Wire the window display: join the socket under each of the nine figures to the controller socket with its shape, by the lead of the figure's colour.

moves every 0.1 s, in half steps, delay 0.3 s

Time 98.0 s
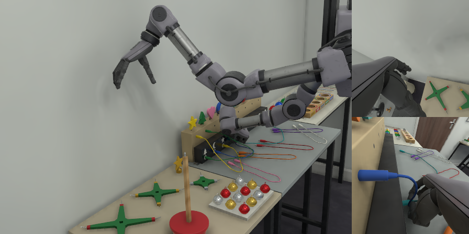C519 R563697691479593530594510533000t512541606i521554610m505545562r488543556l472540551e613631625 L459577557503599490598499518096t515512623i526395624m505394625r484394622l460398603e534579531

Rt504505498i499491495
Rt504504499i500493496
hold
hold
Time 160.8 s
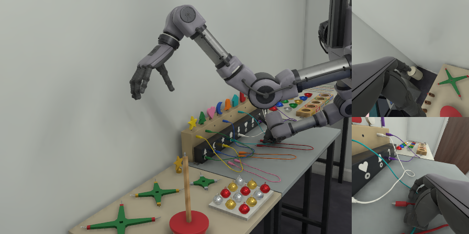C519 R602700695468589532572501569006t515532608i522562610m505544574r489540566l473538559e674637640 L476576525505599491590500543096t515512623i526395624m505394625r484394622l460398603e556579518

Rt500499501
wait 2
R501504502t500502501i500496500
R501506502t500503501i500495500
R501508502i500495500
Rt499503501i499495500
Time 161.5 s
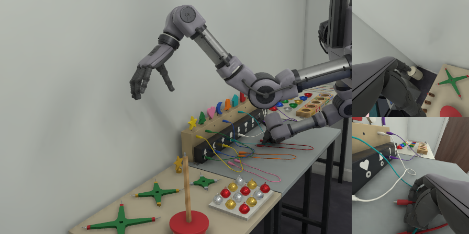C519 R601701695467589532572502569006t516532607i522562610m505544574r489540566l473538559e673637639 L476576525505599491590499543096t515512623i526395624m505394625r484394622l460398603e556579518

R503508501t499502501i499495500
Rt499497501i500499499
Rt500501500i500497498m500500499r500500499
Rt500504499i500494496m500500497r500500497l500500498
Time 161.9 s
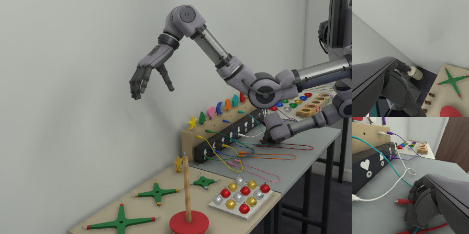C519 R601701695467589532572502569000t516535607i522556610m505544574r489540566l473538559e673637639 L476576525505599491590500543096t515512623i526395624m505394625r484394622l460398603e556579518

Rt500506499i499493497
Rt500506499m500500497r500500497l500500497
Rt500507499i499493496m500500497r500500497
R503500501t501511497i499489493m500500497l500500498
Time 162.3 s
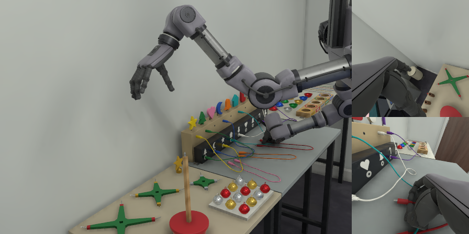C519 R601701695467589532572502569000t516534607i522554609m505544572r489540564l473538558e673637640 L476576525505599491590499543096t515512623i526395624m505394625r484394622l460398603e556579518

R503492501499502498500m500500497r500500497l500500498
R502474504499504498500t501512496m500500497r500500497l500500498
R499456507497506497500t502509497m500500497l500500498
R497438514494510496500t502505498i500494497m500500497r500501497l500501498
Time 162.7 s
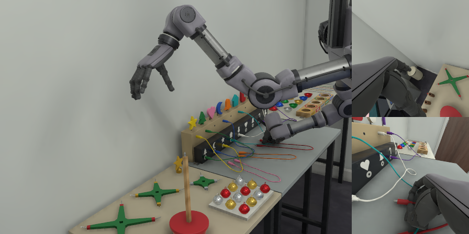C519 R601701695467589532572502569000t516535608i521553609m505544569r489540561l473538556e673637640 L476576525505599491590499543096t515512623i526395624m505394625r484394622l460398603e556579518

R496426521491512495500t502503499i500495498m500500497l500501498
R496418536491514495500t502504498l500501498
R496416552491514495500t502506498i500493496m500501498r500501499
R497432571493514494500t502508497i499492495r500502499l500501499
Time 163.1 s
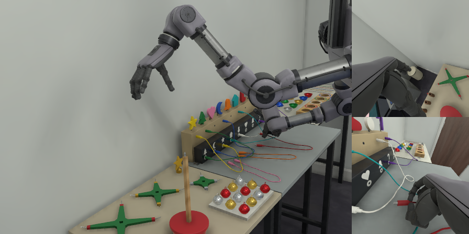C519 R601691697471591531576502565000t514537607i521552609m505544565r488541557l473538553e674636644 L476576525505599491590499543096t515512623i526395624m505394625r484394622l460398603e556579518

R499452587493514494500t502509496i499491494
R502468599491514493500t502506498i500494497l500501499
R504478602491514493500t502506498i499493496
R499486596491514495500t502508497i499492495
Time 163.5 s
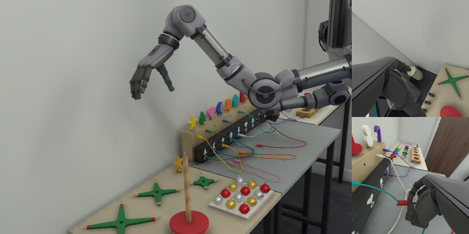C519 R601676708477593528582503557000t515537608i521552609m505545563r488543556l472539551e671630662 L476576525505599491590499543096t515512623i526395624m505394625r484394622l460398603e556579518

R495490587491514495500t502509496i499490494
R486494571491512495500t502511495i499489493
R479498554491512495500t503511495
R477502533494510496500t503510496i499491494
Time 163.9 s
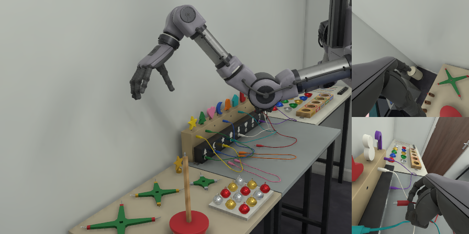C519 R601672729483596524587503548000t514537608i521552610m505545563r488543556l472540551e666616683 L476576525505599491590499543096t515512623i526395624m505394625r484394622l460398603e556579518

R481502521497508497500t503506498i499494497m500500501r500500501l500500501
R487502510t503504499i500496498m500499502r500499502l500500502
R492502506499502498500i500495497l500499502
Rm500499502r500499502
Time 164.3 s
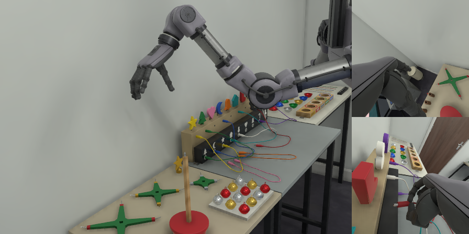C519 R597672739488597520591503541000t513538608i521551609m505545563r488543556l472540551e655615686 L476576525505599491590500543096t515512623i526395624m505394625r484394622l460398603e556579518

hold
Rm500500501
hold
hold
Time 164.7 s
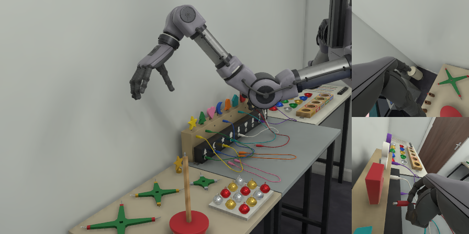C519 R596672740489598519592502540000t514537609i521551610m505544565r488542558l472539553e651617685 L476576525505599491590500543096t515512623i526395624m505394625r484394622l460398603e556579518

R499502503501502502500
R496504506501504502500
R494504507
R492504508501502502500
R492502508
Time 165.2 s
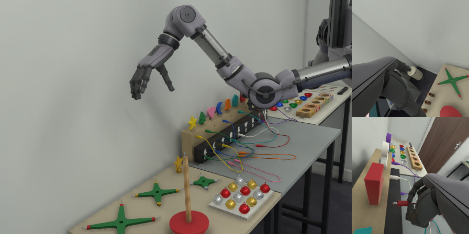C519 R596672740489597520592503539000t514537609i521551610m505544566r488542558l472539553e651617685 L476576525505599491590499543096t515512623i526395624m505394625r484394622l460398603e556579518

R492500508500502500500
R492500506
R492500506
R495496504
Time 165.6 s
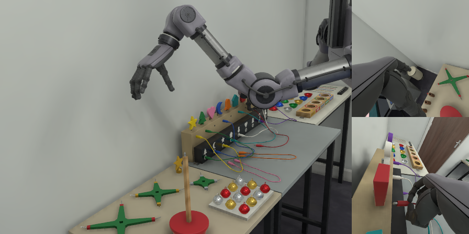C519 R594673742488597520593503538000t514537609i521551610m505544566r488542558l473539553e648618684 L476576525505599491590499543096t515512623i526395624m505394625r484394622l460398603e556579518

R495492504
R487490510
R479492513t502506497
R474492515i500493496
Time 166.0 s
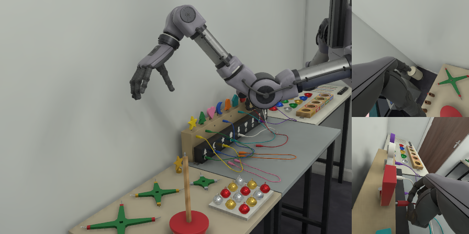C519 R593673742489597520593503537000t514537609i521551610m505544566r488542558l472539553e646618684 L476576525505599491590499543096t515512623i526395624m505394625r484394622l460398603e556579518

R472490516t503506497i499492495
R472490516t504506497i499490494
R476492514t504507497
Ri499489493
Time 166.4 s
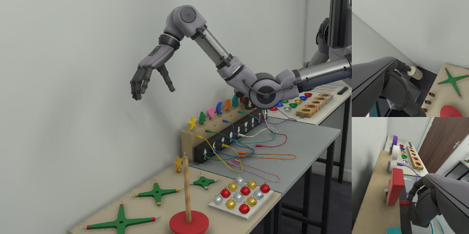C519 R591672744490598519593503537000t512539608i521553611m505544566r488542558l473539553e643618683 L476577525505599491590499543096t515512623i526395624m505394625r484394622l460398603e556579518

R479492513t505507497i499488493
R493494505t506508496i499487492m500500499r500500499
R506498498
R507500497t505509495i499486491m500501498r500501499l500501499
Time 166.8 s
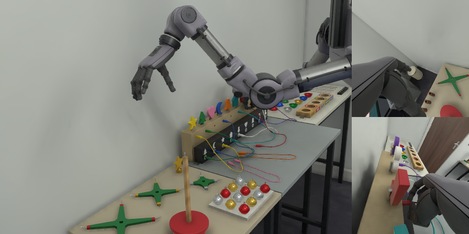C519 R590672744490598519593502536000t511540607i521554611m505544566r488542558l473539553e640618682 L477577524505599491590499543096t515512623i526395624m505394625r484394622l460398603e556579518

R506500498
Rr500501499
Rt504511494i499487491m500500499l500500499
Ri499486491r500500499
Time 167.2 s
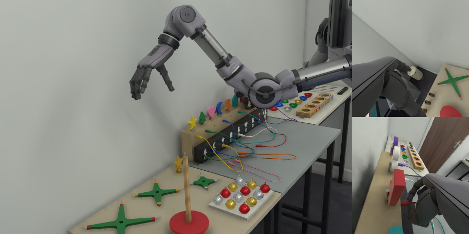C519 R591672744489597520593503537000t513539608i521552611m505545564r488542557l472540552e643618683 L476576525505599491590499543096t515512623i526395624m505394625r484394622l460398603e556579518

R505500496t504508496i499491493m500499502r500499501l500499501
R508500494t503500498i500501496m500499507r500499505l500499504
R516498487t503494500i501509498r500496507
R523496482t502493500i501510499m500500506r500498507l500499505
R525492481503496501500t501493500i501509501m500500506r500499505l500499504
R520490481503492503500t500497500i500503501m500500504l500499504
